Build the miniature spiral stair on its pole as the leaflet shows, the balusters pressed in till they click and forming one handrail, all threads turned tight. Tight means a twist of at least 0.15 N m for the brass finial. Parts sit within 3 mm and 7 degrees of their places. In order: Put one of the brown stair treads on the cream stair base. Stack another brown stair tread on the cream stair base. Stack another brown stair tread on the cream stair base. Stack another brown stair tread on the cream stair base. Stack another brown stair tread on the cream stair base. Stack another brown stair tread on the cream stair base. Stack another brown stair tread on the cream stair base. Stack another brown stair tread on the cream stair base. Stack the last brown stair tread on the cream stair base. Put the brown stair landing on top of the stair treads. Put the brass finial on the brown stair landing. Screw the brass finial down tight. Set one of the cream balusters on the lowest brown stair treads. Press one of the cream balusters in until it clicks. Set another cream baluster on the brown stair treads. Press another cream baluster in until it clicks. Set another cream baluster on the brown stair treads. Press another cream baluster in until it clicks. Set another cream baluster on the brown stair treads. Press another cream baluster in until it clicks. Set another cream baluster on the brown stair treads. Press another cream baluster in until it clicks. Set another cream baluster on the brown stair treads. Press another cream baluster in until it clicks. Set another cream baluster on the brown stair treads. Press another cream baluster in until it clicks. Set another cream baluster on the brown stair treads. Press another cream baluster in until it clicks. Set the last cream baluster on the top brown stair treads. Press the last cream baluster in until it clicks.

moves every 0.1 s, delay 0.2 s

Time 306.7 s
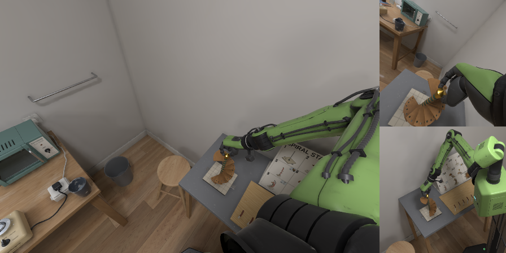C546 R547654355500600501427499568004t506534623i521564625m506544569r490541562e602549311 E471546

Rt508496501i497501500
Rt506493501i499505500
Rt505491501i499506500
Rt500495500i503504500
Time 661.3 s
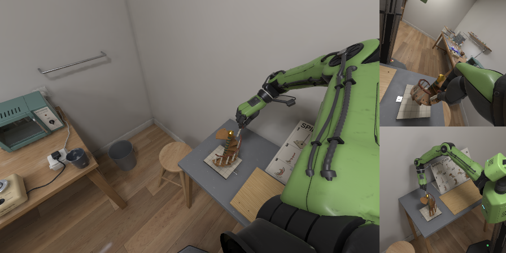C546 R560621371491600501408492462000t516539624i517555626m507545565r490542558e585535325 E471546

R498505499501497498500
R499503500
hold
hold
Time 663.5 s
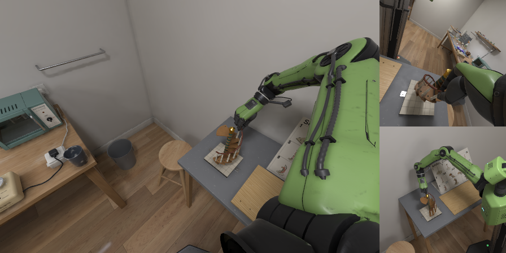C546 R559624371493600502409495458000t516539624i517555625m507545565r490542558e583535326 E471546

Ri500497499m500500502r500500502
Rt500502499i500498499m500500501r500500501
Rt500501500i501500500m500501499r500500499
Rt500499500i500502500m500500498
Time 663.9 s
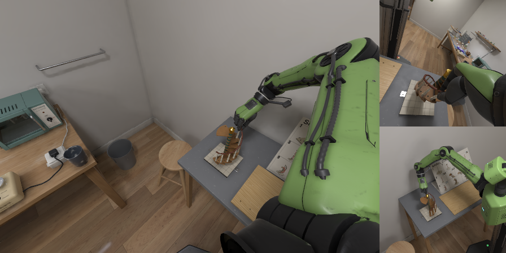C546 R559624371493600502409495458000t516539624i516555625m507544567r490542559e583535326 E471546

Rt500497500i500503500
Rt500496500i500504500
Rt500493500i499506500m500500502r500499502
Rm500501504r500499505
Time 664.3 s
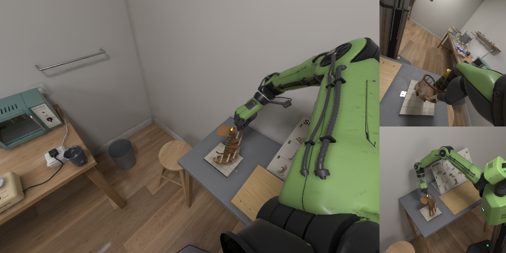C546 R559624371493600502409495458000t516537624i516557625m507544565r490542558e583535326 E471546

Rm500500504r500499506
Rm499500504r500499505
Rr500499503
Rr500500502
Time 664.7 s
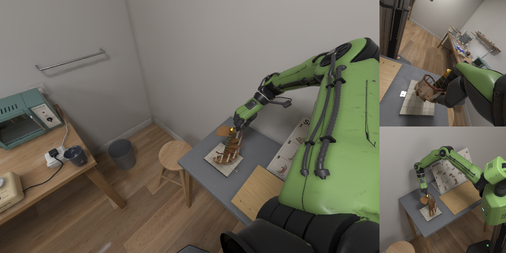C546 R559624370493600502409495458008t515531624i516563626m507545569r490541563e583535326 E471546

Rm500500502
Rm500500502
Rm500500502
Rm500500502
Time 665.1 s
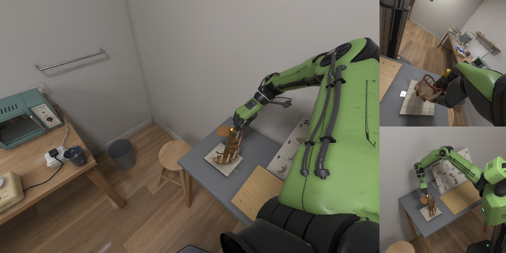C546 R559624370493600502409495458008t516531624i516563626m506544571r490540566e583535326 E471546

hold
hold
R500499500500499500500t499492500i499508500m500499501
R501497500499498500500t499484500i499516500
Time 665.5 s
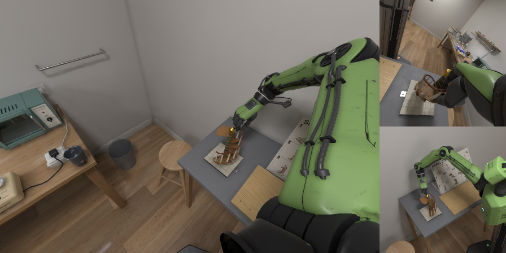C546 R559624370493600502409495458008t516531624i516563626m506544573r490540566e583535326 E471546

R502494500498497500500t500483500i500517500
R502492500497496499500
R502491500497495499500
R502491500497495499500t500498500
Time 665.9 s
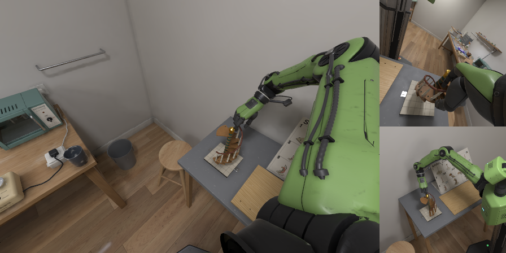C546 R560622370493600500411494455030t515516624i515579626m506543574r490540566e581534327 E471546

R502491500498496499500
R502492500498496499500
R502492500497496499500
R502491500497496499500
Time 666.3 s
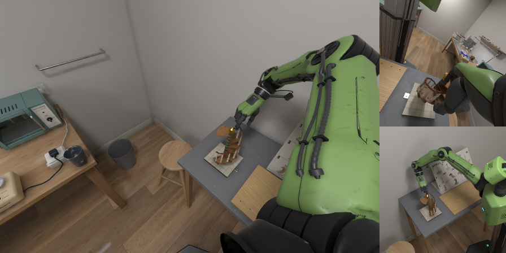C546 R561618370495600496414493450035t515512624i515581626m506543574r490540566e578534329 E471546

R501491500497496500500
R501491500497496500500
R501491499497496500500
R500491500497496499500
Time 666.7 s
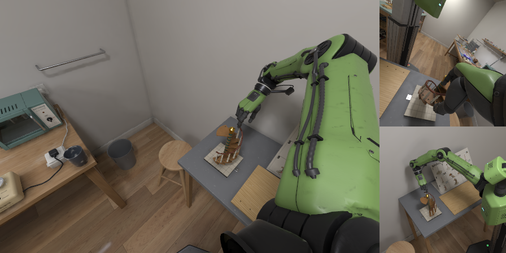C546 R562614370496600491417492444035t515512624i515581626m506543574r490540566e575534330 E471546

R500492500497496499500
R500491500497496500500
R500491499497496500500
R500491499497496500500
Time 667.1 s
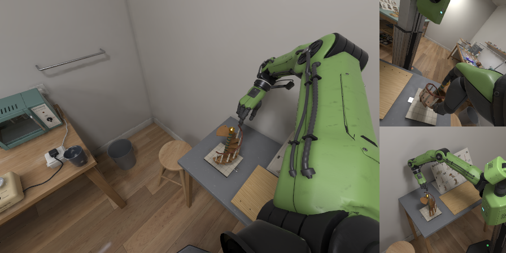C546 R562611370498599487420491440035t515512624i515581626m506543574r490540566e573534331 E471546

R500492500498497500500
R500493500498497499500
R499494500
R499496500499499500500
